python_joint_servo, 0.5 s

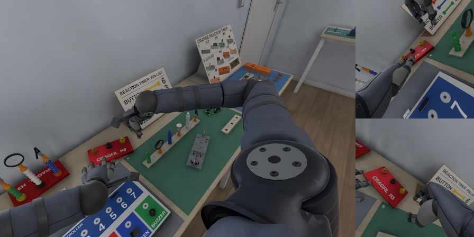R joints 62 68 -73 114 45 -65 61, 536 -314 99, 0 0 -100, 99 -12 0, 22, tips 15 21 124, 15 73 125, 6 43 74, -10 40 66, -21 39 59. L joints 81 1 -114 97 29 -65 98, 477 -130 20, 11 -4 -99, -92 38 -12, 15, tips 56 -104 74, 27 -143 98, 1 -125 124, -18 -144 98, -40 -123 85. Torso joints 665. Base. Head -50 42. Camera 104 -63 602, 48 -56 -67, -76 -65 0
right.servo_j([1.082, 1.179, -1.281, 1.991, 0.779, -1.130, 1.059])
right.gripper.move(0.022)
right.move_thumb(0.015, 0.021, 0.124)
right.move_index(0.015, 0.073, 0.125)
right.move_middle(0.006, 0.043, 0.074)
right.move_ring(-0.010, 0.040, 0.066)
right.move_little(-0.021, 0.039, 0.059)
left.servo_j([1.413, 0.025, -1.992, 1.688, 0.512, -1.139, 1.705])
left.gripper.move(0.015)
left.move_thumb(0.056, -0.104, 0.074)
left.move_index(0.027, -0.143, 0.098)
left.move_middle(0.001, -0.125, 0.124)
left.move_ring(-0.018, -0.144, 0.098)
left.move_little(-0.040, -0.123, 0.085)
torso.move(0.665)
base.move(0.000, 0.000, 0.000)
head.move(-0.867, 0.740)

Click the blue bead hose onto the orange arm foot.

right.servo_j([1.012, 1.537, -1.289, 2.125, 0.869, -0.918, 0.984])
right.move_index(0.015, 0.072, 0.125)
right.move_middle(0.006, 0.044, 0.073)
left.servo_j([1.461, 0.095, -1.989, 1.967, 0.511, -1.308, 1.802])
left.gripper.move(0.029)
left.move_thumb(0.057, -0.104, 0.074)
left.move_index(0.027, -0.143, 0.097)
left.move_middle(0.004, -0.152, 0.103)
left.move_ring(-0.018, -0.145, 0.098)
